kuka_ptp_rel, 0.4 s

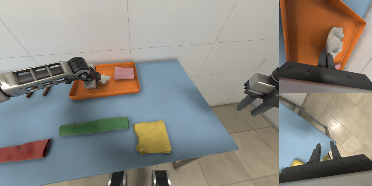R joints 100 90 -97 125 -88 92 -113, 318 -370 130, 0 0 -100, -52 -85 0, 30. L joints 69 48 -84 98 -135 67 157, 560 239 32, 53 8 -84, 83 12 54, 3. Torso joints 352. Base. Head 0 49. Camera 118 0 443, 66 0 -75, 0 -100 0

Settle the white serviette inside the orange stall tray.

R: PTP_REL {A1 -0.07, A2 -0.01, A3 -0.07, A4 0.00, A5 -0.08, A6 -0.11, A7 0.01}
L: PTP_REL {A1 -1.73, A2 2.19, A3 -0.09, A4 5.89, A5 -2.49, A6 1.79, A7 3.60}
L: GRIP(0.4)
